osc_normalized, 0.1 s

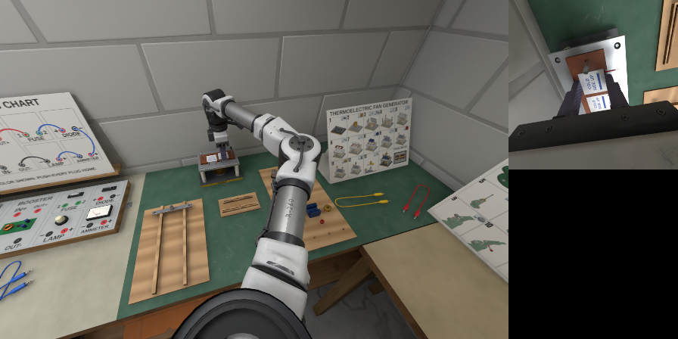R 871 24 103, 0 0 -100, -99 -12 0, 39. Base. Camera 252 -12 588, 72 -11 -69, -15 -99 0

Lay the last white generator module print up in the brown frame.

[0.000, 0.000, 0.000, 0.000, 0.000, 0.000, 0.05, 0.000, 0.000, 0.000]
